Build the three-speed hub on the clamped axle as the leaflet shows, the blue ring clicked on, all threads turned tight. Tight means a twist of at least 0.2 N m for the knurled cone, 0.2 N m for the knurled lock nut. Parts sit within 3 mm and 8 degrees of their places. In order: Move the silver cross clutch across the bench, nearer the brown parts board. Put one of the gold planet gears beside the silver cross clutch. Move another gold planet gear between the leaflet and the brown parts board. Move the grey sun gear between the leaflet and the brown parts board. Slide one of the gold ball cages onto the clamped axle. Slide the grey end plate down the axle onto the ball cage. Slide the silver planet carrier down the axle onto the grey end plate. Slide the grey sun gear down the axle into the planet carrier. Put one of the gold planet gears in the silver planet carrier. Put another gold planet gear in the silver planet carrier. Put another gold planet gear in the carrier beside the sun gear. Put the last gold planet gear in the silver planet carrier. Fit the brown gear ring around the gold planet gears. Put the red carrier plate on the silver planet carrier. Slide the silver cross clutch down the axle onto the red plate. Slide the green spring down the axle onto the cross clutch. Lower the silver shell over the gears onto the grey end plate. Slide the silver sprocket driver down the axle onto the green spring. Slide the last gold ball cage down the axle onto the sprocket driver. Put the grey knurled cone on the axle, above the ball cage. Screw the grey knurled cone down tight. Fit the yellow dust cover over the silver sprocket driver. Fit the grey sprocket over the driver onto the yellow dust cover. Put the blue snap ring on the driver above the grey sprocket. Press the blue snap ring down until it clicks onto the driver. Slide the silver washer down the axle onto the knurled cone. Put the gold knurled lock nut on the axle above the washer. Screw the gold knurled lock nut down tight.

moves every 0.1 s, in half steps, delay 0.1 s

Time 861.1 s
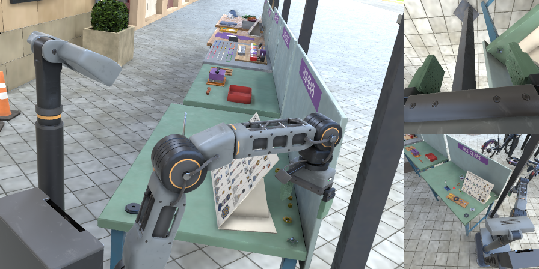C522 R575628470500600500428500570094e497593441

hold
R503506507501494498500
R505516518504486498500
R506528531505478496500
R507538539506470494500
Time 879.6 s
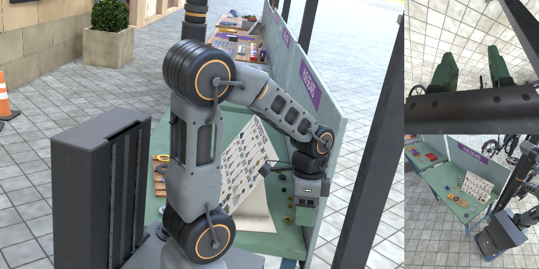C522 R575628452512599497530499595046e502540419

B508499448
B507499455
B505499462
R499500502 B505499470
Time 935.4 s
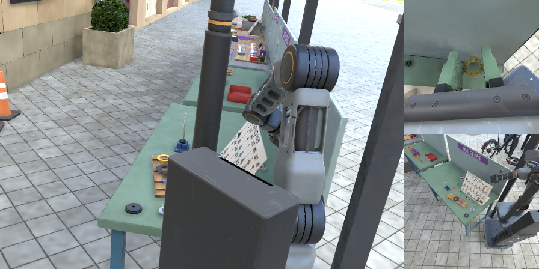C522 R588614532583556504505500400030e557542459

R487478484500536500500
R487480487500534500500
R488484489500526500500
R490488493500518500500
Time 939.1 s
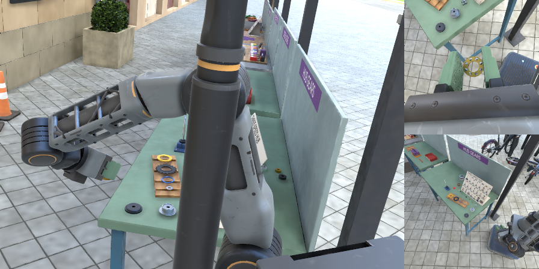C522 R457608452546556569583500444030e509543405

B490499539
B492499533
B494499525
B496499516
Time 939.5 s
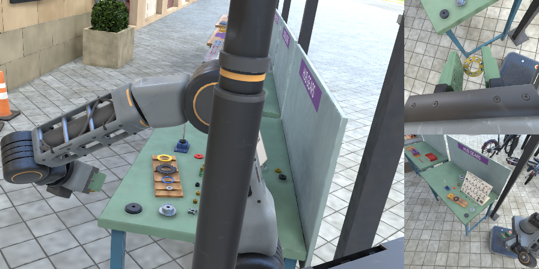C522 R453608440539556573588500453030e509543399

R501500503 B498499508
B502499506
R501500503 B510499511
B519500521
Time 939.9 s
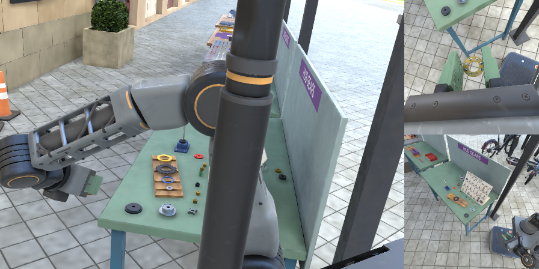C522 R452608440538556574589500454030e508543399

R498502503 B528500535
B536501546
R498500499 B545502555
B552503563
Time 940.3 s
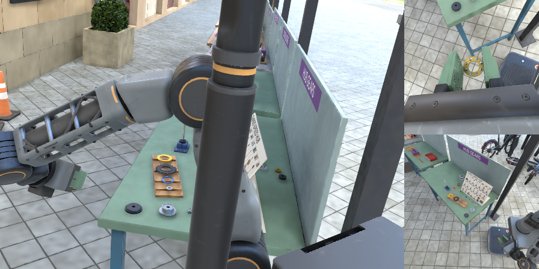C522 R439608443530556577593500463030e499543408

B558504568
R498500499 B563505573
B567506577
B571506578
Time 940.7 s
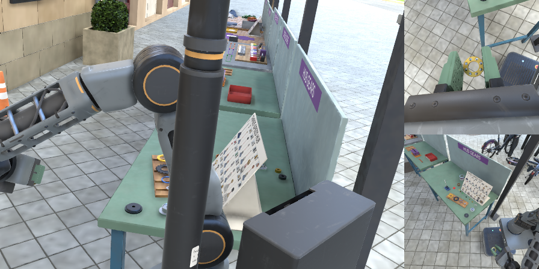C522 R414608443514556581598500482030e481543420

B573506578
B573507578
B572507578
B571506573
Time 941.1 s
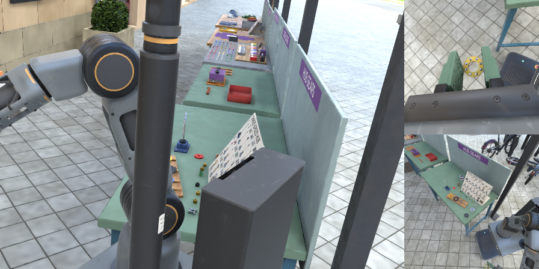C522 R386608437495556583600500506030e456543430

B568506568
B564505565
B558505559
B552504551
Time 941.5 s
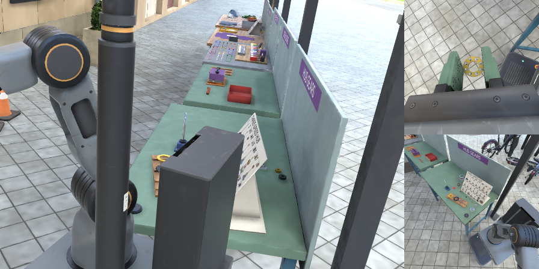C522 R363609427479556580597500525030e433543435

B545503545
R502500501 B538503536
B529502528
B520502518
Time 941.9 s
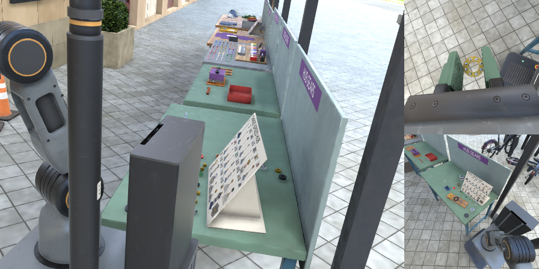C522 R350609419470556577593500537030e419543435

R502498501 B510502507
hold
hold
hold
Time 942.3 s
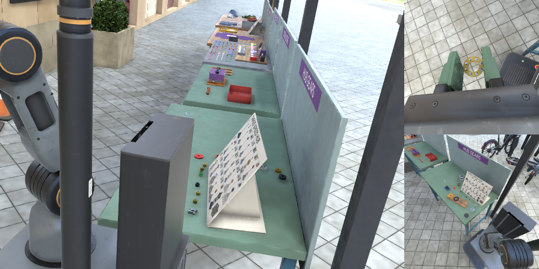C522 R348608419469556577593500537030e416543436

hold
B500500500
B502500497
B506500492
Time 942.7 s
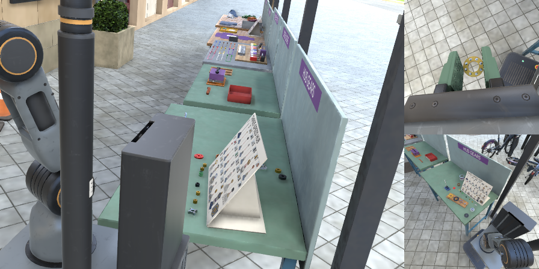C522 R348608419469556577593500537030e416543436

B511500486
B515500478
B519499470
R499500502 B524499464
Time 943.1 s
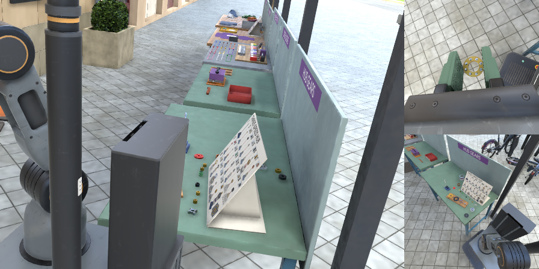C522 R341608424472556578594500534030e410543438

B528499459
B532498454
R499500502 B536497446
B540497442
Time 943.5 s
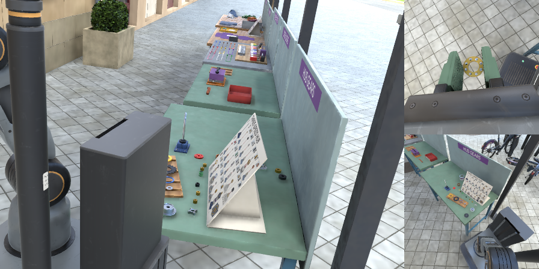C522 R326608439481556581597500523030e396543445

R498500503 B544496440
B547496438
B551495434
B554495432
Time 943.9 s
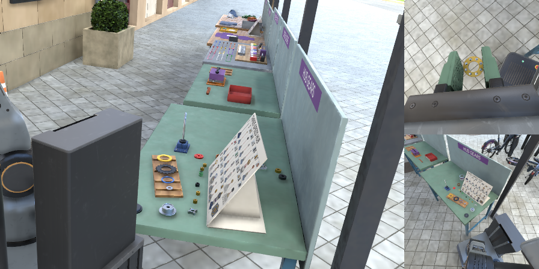C522 R307608466495556583600500506030e377543459

B557495429
B560494428
R502500501 B562494425
B564494424
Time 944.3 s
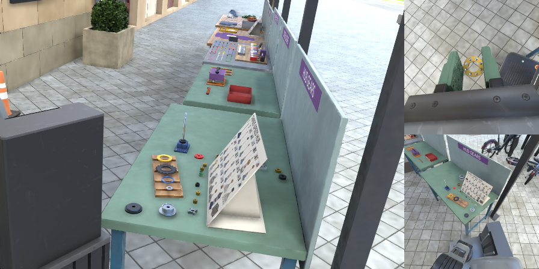C522 R290608503513556582599500484030e357543481

B566494424
B568494420
B570493418
B571493416
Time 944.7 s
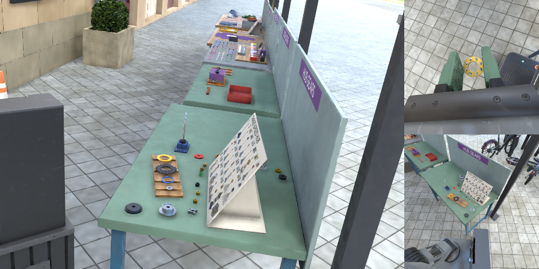C522 R280609548532556576592500461030e341543511

B572493416
B572493415
B573493414
B573493414
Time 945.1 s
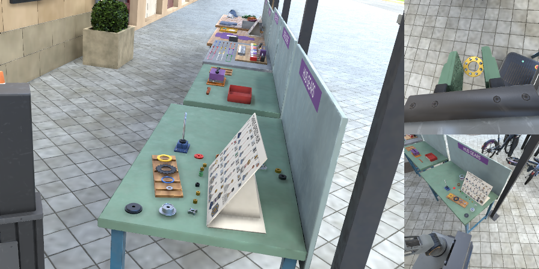C522 R282609597551556565579500438030e331543546

B573493414
B573493415
B572493416
B571494418
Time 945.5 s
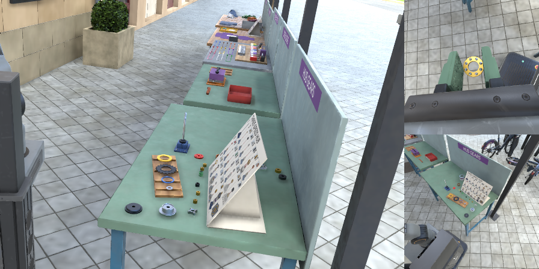C522 R298609645566556550560500420030e331543583

B570494420
B569494422
B567495423
B565495426
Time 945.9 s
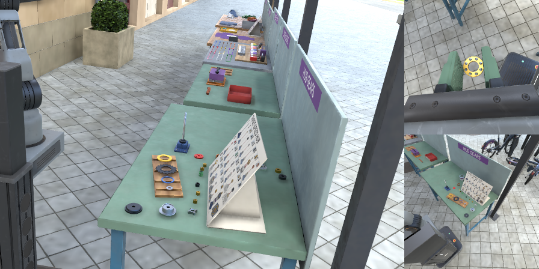C522 R323609686576556532538500408030e340543617

B562495428
B560496430
B558496435
B556497439
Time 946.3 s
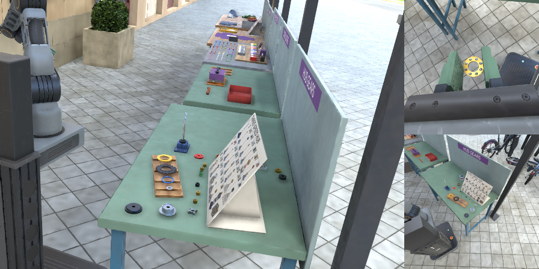C522 R353609715582556514517500401030e354543644

B552497440
B549497445
B545498448
B542498454
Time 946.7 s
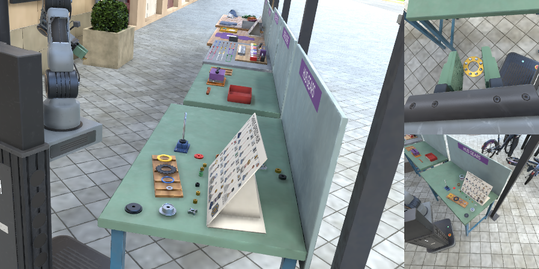C522 R382609733583556499499500400030e371543664

B539499458
B535499461
R500500500 B531499466
B527499470
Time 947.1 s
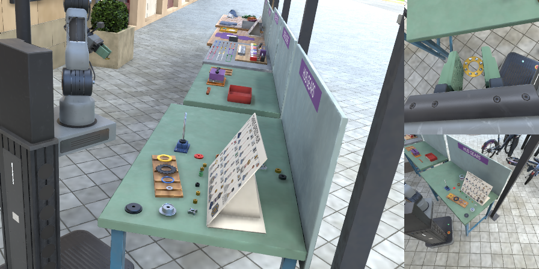C522 R404609743582556489486500401030e384543676

B523500477
B518500482
B514500484
R496498499 B509500487
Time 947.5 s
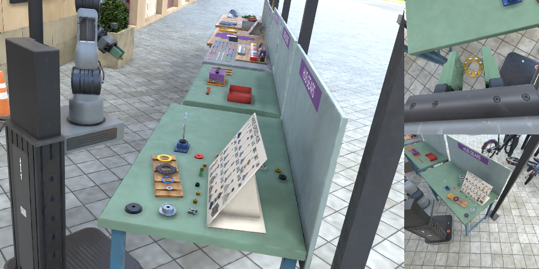C522 R416609748581556484480500402030e392543682

B505500492
R498500499 B502500494
B502500487
B504500475
